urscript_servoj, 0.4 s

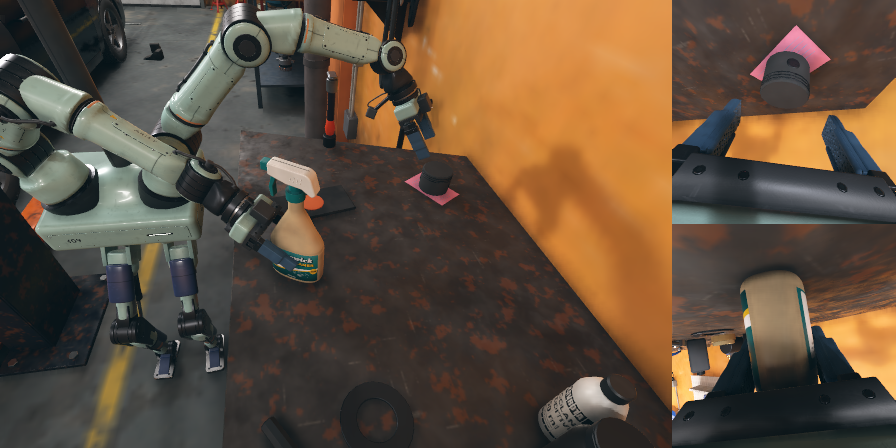R joints -60 58 2 82 -130 14 116, 296 440 59, 44 76 -47, -87 50 0, 59. L joints 81 12 -10 73 35 47 -44, 36 785 127, 27 51 -82, -88 47 0, 94. Torso joints 285. Camera 744 411 559, -71 16 -69, 17 98 6
servoj([-1.0514, 1.0064, 0.0362, 1.4268, -2.2709, 0.2427, 2.0166]) # right
rq_move(94) # right
servoj([1.4178, 0.2137, -0.1816, 1.2756, 0.6139, 0.8159, -0.7612]) # left
rq_move(0) # left
set_torso([0.285])

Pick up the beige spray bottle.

servoj([-1.1834, 0.9592, -0.1449, 1.3992, -2.0628, 0.1237, 1.9299]) # right
rq_move(121) # right
servoj([1.4185, 0.2117, -0.1815, 1.2786, 0.6151, 0.8152, -0.7632]) # left
